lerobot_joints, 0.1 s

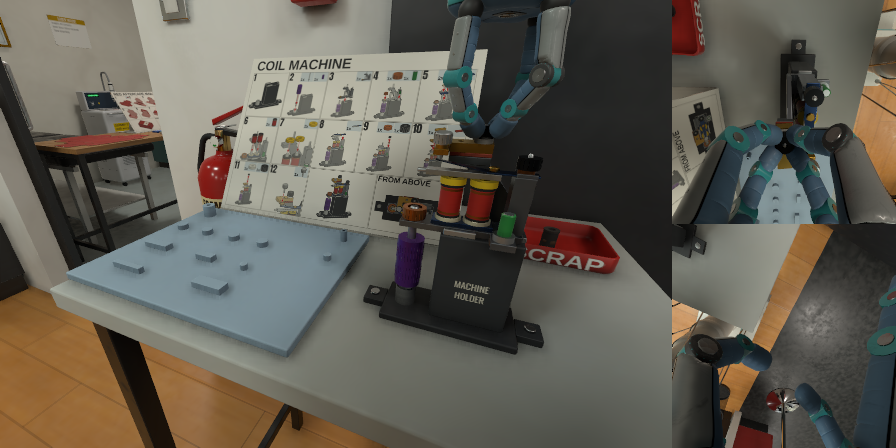R joints 112 71 -91 112 -64 86 -10, 404 -240 244, 0 -1 -100, -34 -94 1, 30, tips 0 -21 111, 94 0 111, 0 22 111, -93 0 111. L joints 95 26 -67 82 -85 97 -60, 456 17 187, -1 -1 -100, -70 -71 1, 10, tips 0 12 122, 11 0 122, 0 -11 123, -12 0 123. Torso joints 466. Base. Head 22 24. Camera 162 35 213, 85 34 -41, 37 -93 0
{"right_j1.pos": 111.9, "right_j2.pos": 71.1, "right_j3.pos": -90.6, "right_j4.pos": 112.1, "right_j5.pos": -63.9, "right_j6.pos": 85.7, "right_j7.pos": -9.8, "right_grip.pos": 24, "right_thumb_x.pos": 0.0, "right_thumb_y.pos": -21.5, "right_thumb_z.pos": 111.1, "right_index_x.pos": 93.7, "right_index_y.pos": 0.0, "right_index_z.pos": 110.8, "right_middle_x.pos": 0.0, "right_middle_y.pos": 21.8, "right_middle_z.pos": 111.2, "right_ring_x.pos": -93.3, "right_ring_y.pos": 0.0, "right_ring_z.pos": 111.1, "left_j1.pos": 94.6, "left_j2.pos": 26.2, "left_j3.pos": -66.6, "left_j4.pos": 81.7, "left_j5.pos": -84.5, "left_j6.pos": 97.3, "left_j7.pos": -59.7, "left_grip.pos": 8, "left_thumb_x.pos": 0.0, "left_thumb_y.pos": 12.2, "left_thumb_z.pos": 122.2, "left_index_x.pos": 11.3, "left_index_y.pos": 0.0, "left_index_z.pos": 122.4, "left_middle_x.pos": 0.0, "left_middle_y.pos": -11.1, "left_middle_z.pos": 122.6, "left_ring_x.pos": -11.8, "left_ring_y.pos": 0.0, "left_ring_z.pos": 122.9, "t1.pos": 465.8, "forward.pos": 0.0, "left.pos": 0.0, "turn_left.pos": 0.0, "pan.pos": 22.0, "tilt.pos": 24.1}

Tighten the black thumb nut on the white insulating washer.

{"right_j1.pos": 111.9, "right_j2.pos": 71.1, "right_j3.pos": -90.6, "right_j4.pos": 112.2, "right_j5.pos": -63.9, "right_j6.pos": 85.6, "right_j7.pos": -9.8, "right_grip.pos": 24, "right_thumb_x.pos": 0.0, "right_thumb_y.pos": -21.7, "right_thumb_z.pos": 111.1, "right_index_x.pos": 96.8, "right_index_y.pos": 0.0, "right_index_z.pos": 107.8, "right_middle_x.pos": 0.0, "right_middle_y.pos": 21.9, "right_middle_z.pos": 111.1, "right_ring_x.pos": -96.5, "right_ring_y.pos": 0.0, "right_ring_z.pos": 108.0, "left_j1.pos": 94.4, "left_j2.pos": 25.8, "left_j3.pos": -65.9, "left_j4.pos": 81.2, "left_j5.pos": -84.8, "left_j6.pos": 98.2, "left_j7.pos": -86.8, "left_grip.pos": 0, "left_thumb_x.pos": 0.0, "left_thumb_y.pos": 4.2, "left_thumb_z.pos": 118.0, "left_index_x.pos": -3.4, "left_index_y.pos": 0.0, "left_index_z.pos": 114.3, "left_middle_x.pos": 0.0, "left_middle_y.pos": 4.4, "left_middle_z.pos": 113.8, "left_ring_x.pos": 4.1, "left_ring_y.pos": 0.0, "left_ring_z.pos": 113.8, "t1.pos": 466.0, "forward.pos": 0.1, "left.pos": 0.0, "turn_left.pos": 0.0, "pan.pos": 22.0, "tilt.pos": 24.0}
